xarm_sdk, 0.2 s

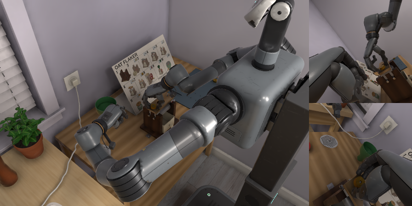R 455 68 190, -1 0 -100, 86 51 0, 31, tips 17 23 124, 26 70 125, 6 70 125, -13 40 66. L 459 241 245, 16 -65 -74, -18 72 -67, 0, tips 23 -44 80, 24 -48 124, 6 -44 75, -13 -40 67. Base. Camera -179 725 1090, 50 -52 -69, -72 -69 0
right.set_servo_cartesian([454.7, 67.9, 190.0, -179.8, -0.2, 120.9])
right.set_gripper_position(274)
right.move_thumb(16.6, 22.9, 123.7)
right.move_index(25.7, 70.4, 124.6)
right.move_middle(5.6, 70.3, 124.8)
right.move_ring(-13.1, 40.4, 66.0)
left.set_servo_cartesian([459.1, 241.2, 245.2, -137.9, -0.2, -165.9])
left.set_gripper_position(0)
left.move_thumb(23.3, -44.2, 80.3)
left.move_index(23.5, -47.8, 124.0)
left.move_middle(5.6, -43.9, 74.8)
left.move_ring(-13.1, -40.3, 66.8)
base.move(0.0, 0.0, 0.0)

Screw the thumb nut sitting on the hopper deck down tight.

right.set_servo_cartesian([455.1, 66.7, 190.6, -180.1, -0.4, 133.4])
right.set_gripper_position(272)
right.move_thumb(16.8, 23.0, 123.7)
right.move_index(25.4, 69.9, 124.5)
right.move_middle(5.6, 69.5, 124.7)
right.move_ring(-13.2, 40.4, 66.1)
left.set_servo_cartesian([459.5, 240.7, 245.3, -137.9, -0.2, -166.0])
left.move_thumb(23.3, -44.7, 80.0)
left.move_index(23.6, -46.9, 123.8)
left.move_middle(5.6, -43.3, 75.1)
left.move_ring(-13.0, -39.8, 66.3)
